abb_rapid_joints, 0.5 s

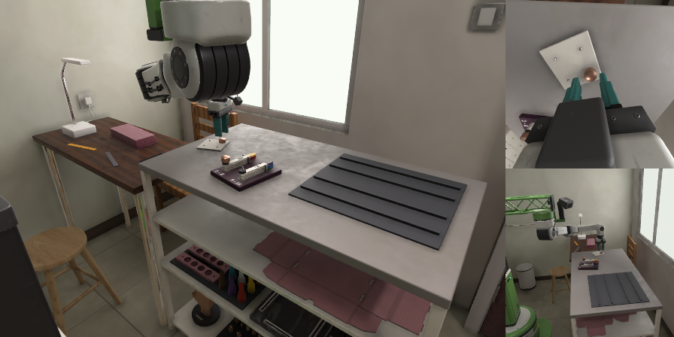R joints -74 76 84 56 -75 -87 -82, 784 417 904, 0 0 -100, 98 20 0, 37. Torso joints 440. Base. Camera -81 -412 1321, 71 56 -44, 61 -79 -1
MoveAbsJ [-74.2,75.8,83.6,55.7,-74.6,-87.1,-82.4], vmax, fine, tool0;
g_MoveTo 36.7;
Set_torso [439.9];
Set_base [0.0,0.0,0.0];

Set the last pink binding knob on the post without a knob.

MoveAbsJ [-74.2,75.4,83.7,55.5,-74.3,-86.6,-82.4], vmax, fine, tool0;
Set_base [-0.1,0.0,0.0];
